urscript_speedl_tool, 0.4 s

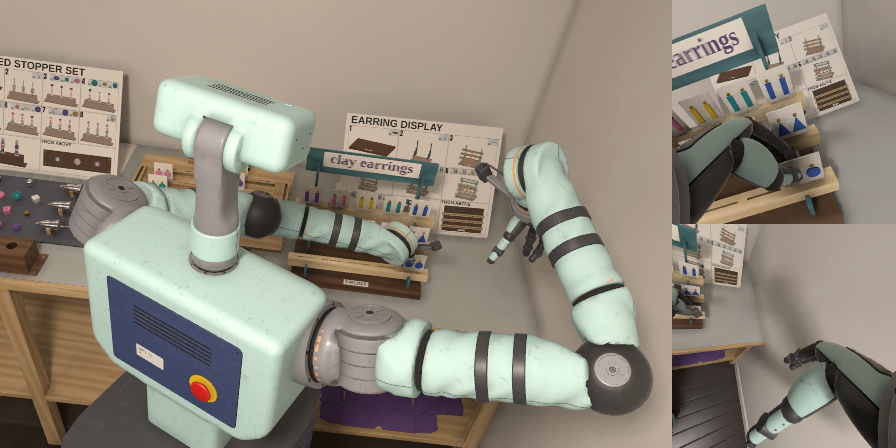R 369 667 732, -23 96 -13, 83 27 50, 81, tips 13 -10 103, 18 89 104, 3 90 105. L 291 981 1048, 44 89 14, 17 7 -98, 13, tips 12 -27 105, 17 -52 106, 3 -52 105. Base. Camera 1089, 7 65 76, 99 -11 0

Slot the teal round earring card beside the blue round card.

speedl(in_tool([0.000, 0.000, 0.000, 0.00, 0.00, 0.00]), a=5) # right
rq_move(0) # right
set_thumb([0.000, 0.000, 0.000]) # right
set_index([0.000, 0.000, 0.000]) # right
set_middle([0.000, 0.000, 0.000]) # right
speedl(in_tool([0.008, -0.001, -0.013, -0.05, -0.01, 0.07]), a=5) # left
rq_move(208) # left
set_thumb([0.000, -0.002, -0.001]) # left
set_index([0.000, 0.003, 0.000]) # left
set_middle([0.000, 0.000, 0.000]) # left
set_base([0.000, 0.000, 0.000])
